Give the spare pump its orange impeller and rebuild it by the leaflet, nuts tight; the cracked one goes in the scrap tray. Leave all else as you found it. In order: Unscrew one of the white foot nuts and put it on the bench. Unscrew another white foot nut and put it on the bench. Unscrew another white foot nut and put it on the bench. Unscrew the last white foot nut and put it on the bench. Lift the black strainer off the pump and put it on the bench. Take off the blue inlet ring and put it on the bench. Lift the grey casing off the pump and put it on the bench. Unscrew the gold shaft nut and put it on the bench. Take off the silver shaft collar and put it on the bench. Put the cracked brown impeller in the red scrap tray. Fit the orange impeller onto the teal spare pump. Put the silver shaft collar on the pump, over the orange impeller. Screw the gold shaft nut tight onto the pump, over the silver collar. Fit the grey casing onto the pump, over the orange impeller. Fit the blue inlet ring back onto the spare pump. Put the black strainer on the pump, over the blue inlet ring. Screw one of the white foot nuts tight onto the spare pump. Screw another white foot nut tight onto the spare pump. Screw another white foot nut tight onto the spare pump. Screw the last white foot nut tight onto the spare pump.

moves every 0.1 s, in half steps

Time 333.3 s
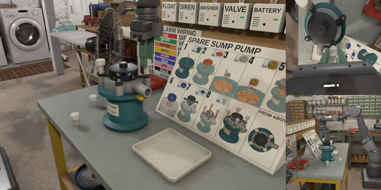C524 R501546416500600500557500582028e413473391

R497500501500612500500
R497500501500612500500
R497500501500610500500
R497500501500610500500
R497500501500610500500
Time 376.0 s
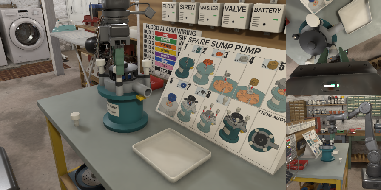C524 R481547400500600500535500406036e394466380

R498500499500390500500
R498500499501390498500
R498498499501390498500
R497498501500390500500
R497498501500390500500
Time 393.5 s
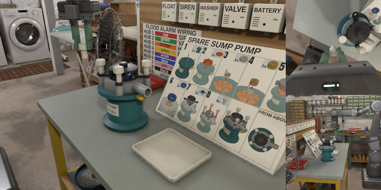C524 R455533418500600500598500480028e375463373

R555482533500386500500
R555496533500386500500
R553504532500386500500
R553506532501386498500
R553510532501386498500
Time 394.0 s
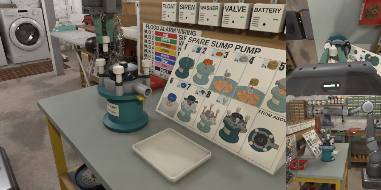C524 R470531427499600500565500576028e389465384

R552514531501388498500
R550518530500392500500
R544518528500402500500
R534522521501424498500
R523524513501446498500
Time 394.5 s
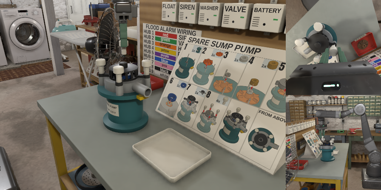C524 R483536435500600500479500598028e401470393

R511526505501468498500
R505526503500486500500
R500520500
R498512499
hold
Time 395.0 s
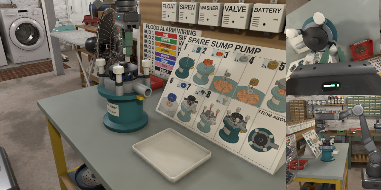C524 R485542436500600499464500593028e403471394

hold
hold
hold
R498498499
hold
R496498498
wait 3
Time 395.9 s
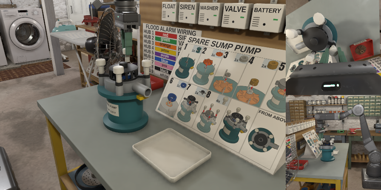C524 R485542436500600499465500594028e403471394

R498506499
R498516499
R498520499
R498518499
hold
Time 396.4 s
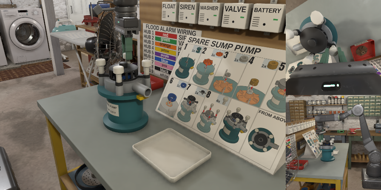C524 R485547436500600500465500594028e404471395

R499502497
hold
hold
R498500499501546498500
R498500499501592498500
R498500499500608500500
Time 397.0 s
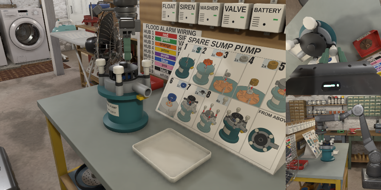C524 R485547436500600500497500600028e404471395

R498500499500610500500
R498500499500610500500
R498500499500610500500
R498500499500610500500
R498500499500610500500
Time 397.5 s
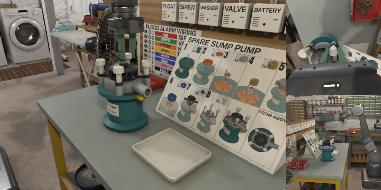C524 R485547436500600500584500554028e404471395

R498500499500612500500
R498500499500612500500
R496500498500610500500
R496498498500610500500
R496498498500610500500
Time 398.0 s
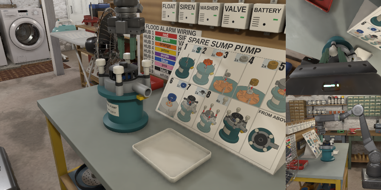C524 R485547436500600500589500455028e404471394

R496498498500610500500
R496498498500610500500
R496498498500610500500
R496498498500612500500
R496498498500612500500
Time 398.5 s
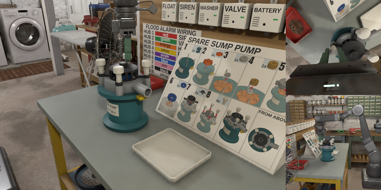C524 R485547436500600500507500400028e403471394

R496498498500610500500
R496498498500610500500
R496498498500610500500
R496498498500610500500
R496498498500610500500
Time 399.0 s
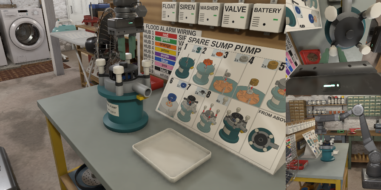C524 R485547436500600500418500443028e403471394

R496498498500610500500
R498498499500610500500
R498498499500612500500
R498498499500612500500
R498498499500602500510
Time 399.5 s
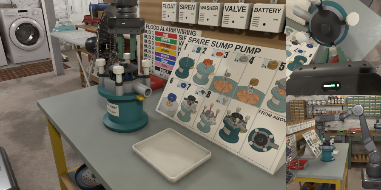C524 R485547436500600500409500542028e403471394

R498498499500564500508
R498498499500524500500
hold
R498498499500492500500
R496498498500454500500
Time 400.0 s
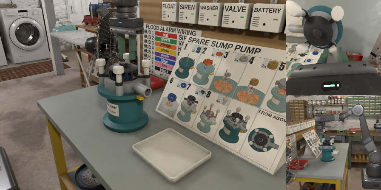C524 R485547436500600500423500564036e404471395

R496498498500412500500
R498498499500392500500
R498500499500390500500
R498500499500390500500
R498498499502390501500
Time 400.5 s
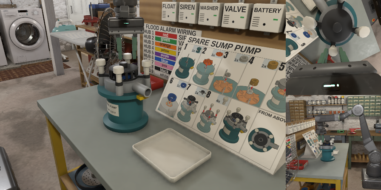C524 R485547436500600500403500477036e403471395

R499498497500390500500
R499498497500390500500
R498498499500390500500
R498498499500390500500
R496500498500390500500
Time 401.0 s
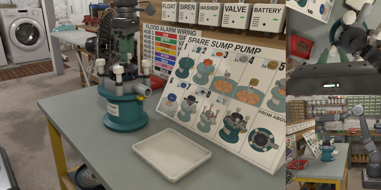C524 R485547436500600500470500405036e403471394

R496498498500388500500
R498498499500388500500
R498498499500390500500
R498500499500390500500
R498498499500390500500
